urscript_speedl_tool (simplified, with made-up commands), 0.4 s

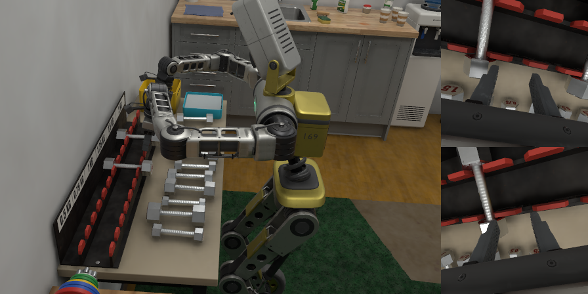R -217 821 1581, -25 96 -15, 1 16 99, 46. L -218 821 1366, -20 98 4, 3 -3 100, 46. Base. Camera 942, 3 52 86, 100 -5 0

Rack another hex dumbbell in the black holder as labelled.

right: speedl(in_tool([-0.139, 0.174, -0.040, -0.13, -0.01, -0.10]), a=5)
right: rq_move(149)
left: speedl(in_tool([-0.158, 0.162, -0.004, -0.10, -0.12, -0.03]), a=5)
left: rq_move(149)
set_base([0.000, 0.000, 0.000])
